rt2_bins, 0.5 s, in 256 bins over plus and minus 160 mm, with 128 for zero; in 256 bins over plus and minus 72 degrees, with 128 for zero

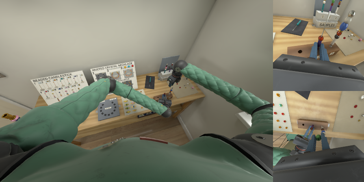R 619 -331 211, 0 0 -100, 53 -85 0, 18. L 589 -296 71, 92 -20 -33, -21 -98 0, 10. Base. Camera 134 -10 848, 56 -2 -83, -4 -100 0

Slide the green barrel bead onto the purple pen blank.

0 117 149 114 128 128 128 223 128 128 128 128 128 128 254 128 128 128
